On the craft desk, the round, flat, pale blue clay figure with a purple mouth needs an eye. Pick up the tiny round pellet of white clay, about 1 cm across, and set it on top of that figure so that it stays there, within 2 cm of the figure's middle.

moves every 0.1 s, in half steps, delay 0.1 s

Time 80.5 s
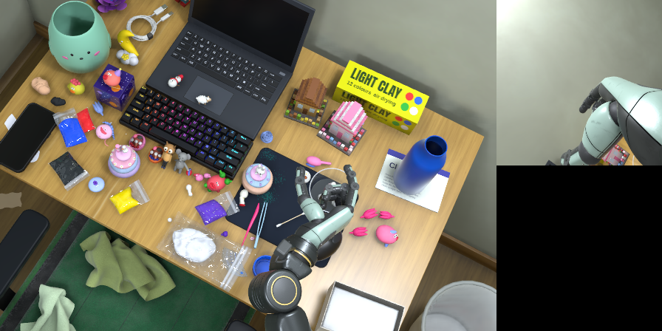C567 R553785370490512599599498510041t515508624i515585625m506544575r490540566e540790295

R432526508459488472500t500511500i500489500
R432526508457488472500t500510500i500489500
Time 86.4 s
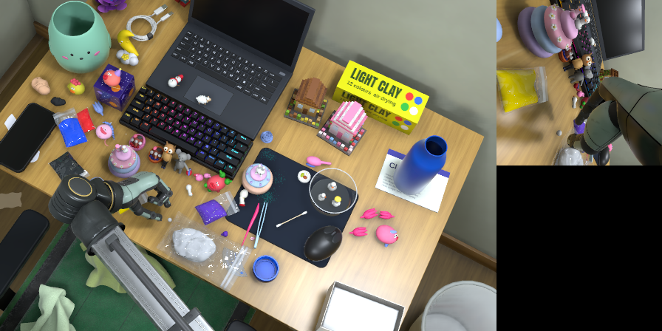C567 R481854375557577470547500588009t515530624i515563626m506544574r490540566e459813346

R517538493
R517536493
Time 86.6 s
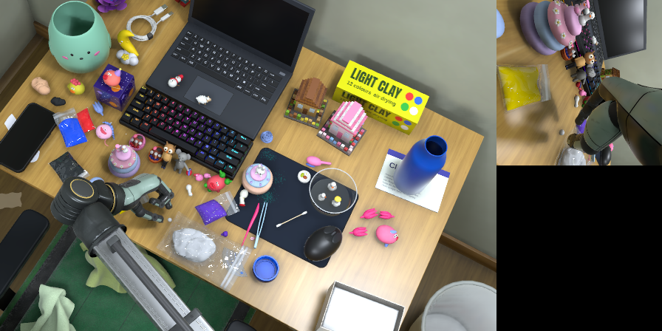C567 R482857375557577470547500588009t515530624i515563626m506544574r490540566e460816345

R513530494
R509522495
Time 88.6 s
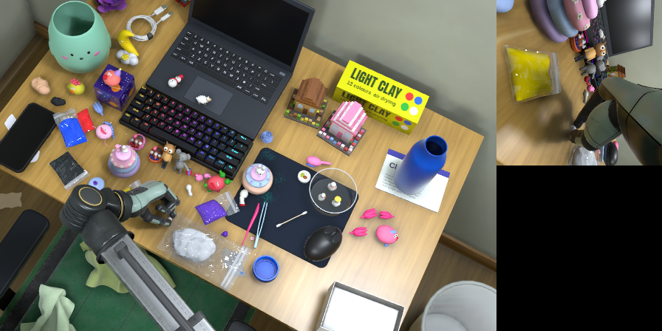C567 R485862374557577470547500588000t515537624i516556626m506544573r490540564e462820344

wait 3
R498498501
R498492501
R496482501
R493470504
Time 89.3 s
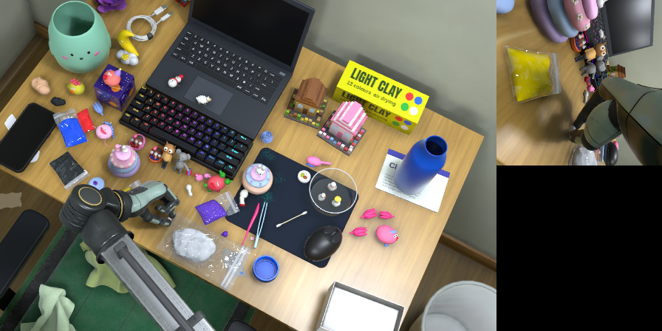C567 R485862374557577470547500588000t515536624i516555625m506544573r490540564e462819344

R487462506
R484460509
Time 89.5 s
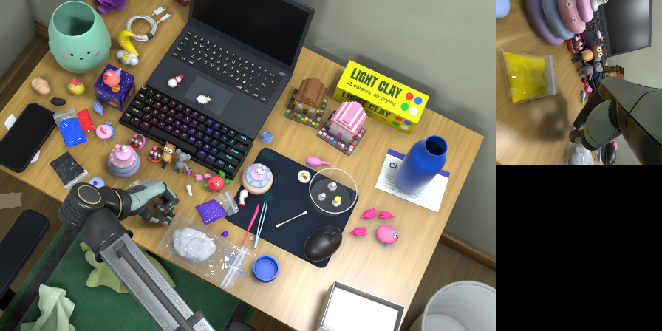C567 R484859374557577470547500588000t515536624i516555625m506544573r490540564e461817345

R486468508
hold
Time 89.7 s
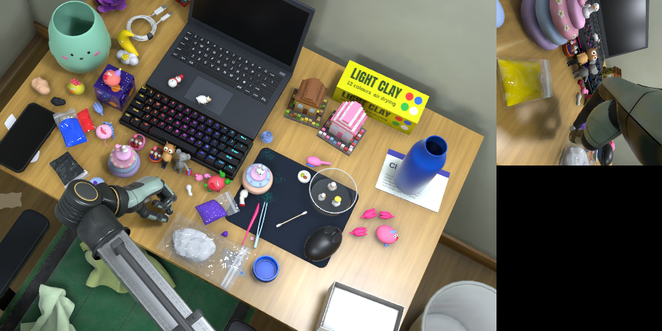C567 R483856375557577470547500588000t515536624i516555625m506544573r490540564e460814345

hold
hold
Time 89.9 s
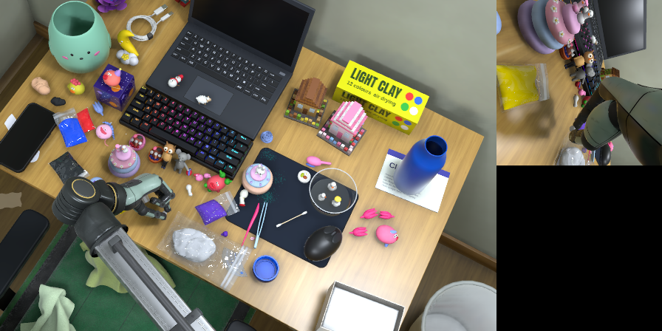C567 R482855375557577470547500588000t515536624i516554625m506544573r490540564e460814346

hold
hold
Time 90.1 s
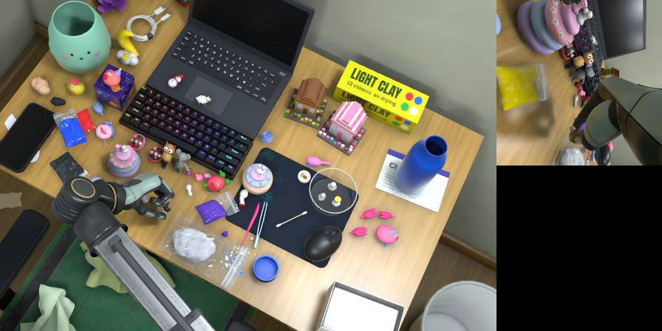C567 R482855375557577470547500588000t515536624i516554625m506544573r490540564e460813346

hold
R488492503500492500500
R474484505500484500500
R451474511499472498500
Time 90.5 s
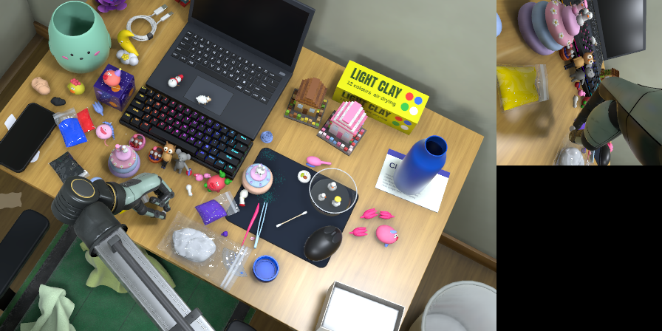C567 R482855375557577471546500589000t515536624i516554625m506544573r490540564e460813346

R431468514499462498500
R416468520501454498500
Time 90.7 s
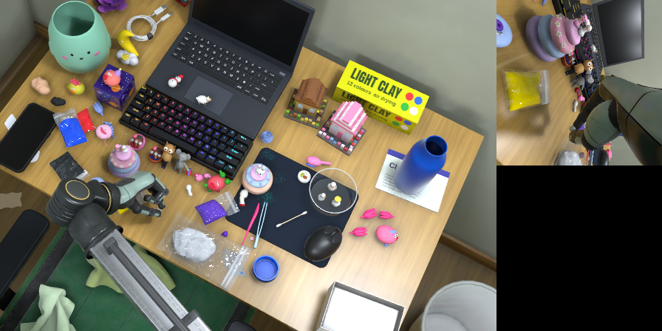C567 R477852377560576476537500593000t515536624i516554625m506544573r490540564e456811344

R407470523501450498500
R401476524501448498500
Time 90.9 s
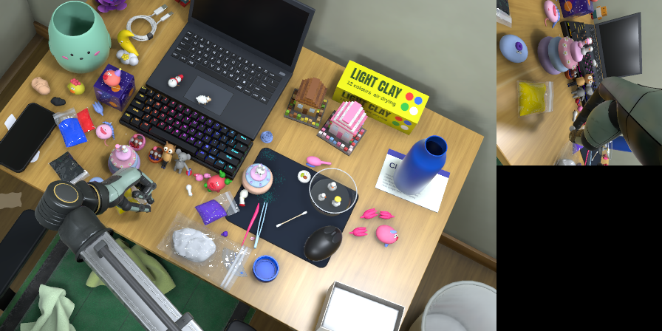C567 R472850378562576482528500596000t515536624i516554625m506544573r490540564e454810343

R400482527499448498500
R402490528499448498500
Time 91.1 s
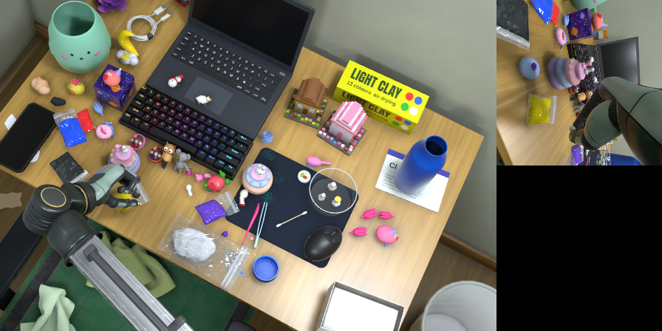C567 R465849380565576491515500599000t515536624i516554625m506544573r490540564e450809340

R404498530499448498500
R413506532500448500500
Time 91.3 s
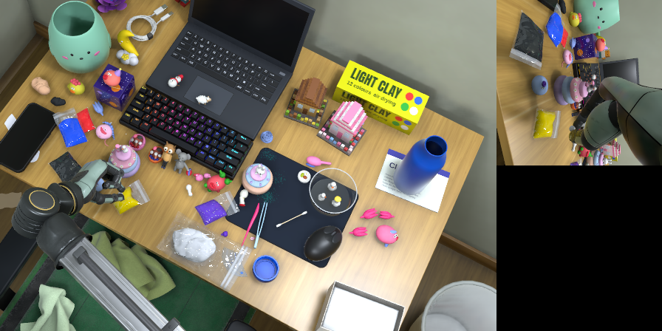C567 R457848383566575499501500600000t515536624i516554625m506544573r490540564e445808339

R421516529500448500500
R437522527500452500500
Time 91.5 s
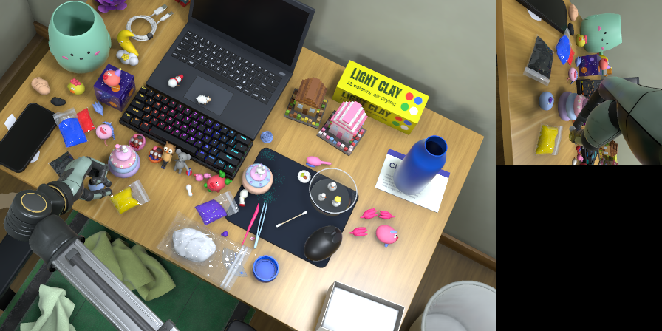C567 R449849386566575510484500599000t515536624i516554625m506544573r490540564e441809337

R453526525502458499500
R470524520502468499500
